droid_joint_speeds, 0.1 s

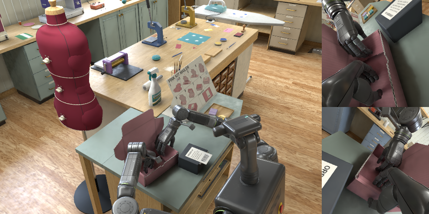R joints 82 39 -51 93 96 -82 -32, 535 -123 882, 2 4 -100, 17 99 4, 37, tips 15 23 124, 21 73 125, 4 75 125, -13 71 122, -28 73 109. L joints 105 26 -87 86 100 -64 -22, 551 12 860, 5 11 -99, -18 98 10, 26, tips 15 -26 124, 21 -67 126, 4 -68 126, -13 -68 122, -28 -70 109. Torso joints 154. Base. Camera -92 731 1920, 50 -65 -58, -80 -60 -2

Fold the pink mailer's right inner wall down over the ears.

[0.05, -0.07, -0.05, -0.20, 0.09, -0.17, 0.00, 0.70, 0.004, 0.015, -0.002, 0.000, -0.011, 0.000, 0.000, -0.013, 0.000, 0.000, 0.000, 0.000, 0.000, 0.000, 0.000, 0.00, 0.00, 0.00, 0.00, 0.00, 0.00, 0.00, 0.62, 0.000, 0.000, 0.000, 0.000, 0.000, 0.000, 0.000, 0.000, 0.000, 0.000, 0.000, 0.000, 0.000, 0.000, 0.000, 0.000, 0.000, 0.000, 0.00]
